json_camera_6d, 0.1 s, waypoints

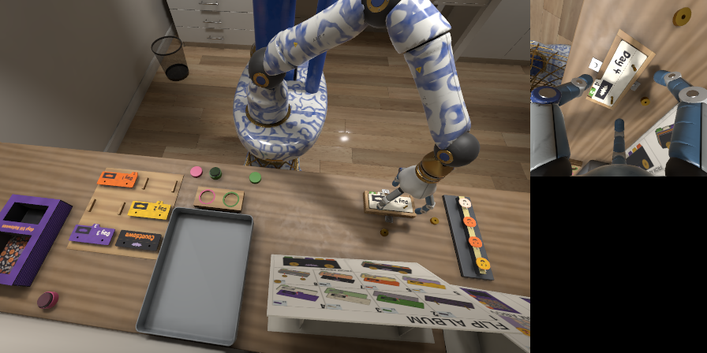R 394 64 717, 1 48 88, -13 87 -47, 100, tips 0 -49 146, 53 32 147, -53 32 147. Base. Camera 746, -2 -48 -88
{"arm": {"position": [0.394, 0.064, 0.717], "rotation": [0.992, 0.104, -0.070, -0.125, 0.871, -0.474], "gripper": 0.100, "thumb": [0.000, -0.049, 0.146], "index": [0.053, 0.032, 0.147], "middle": [-0.053, 0.032, 0.147]}, "base": [0.000, 0.000, 0.000]}

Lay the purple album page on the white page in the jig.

{"arm": {"position": [0.394, 0.059, 0.709], "rotation": [0.991, 0.115, -0.065, -0.133, 0.871, -0.473], "gripper": 0.094, "thumb": [0.000, -0.053, 0.147], "index": [0.049, 0.028, 0.147], "middle": [-0.048, 0.028, 0.147]}, "base": [0.000, 0.000, 0.001]}
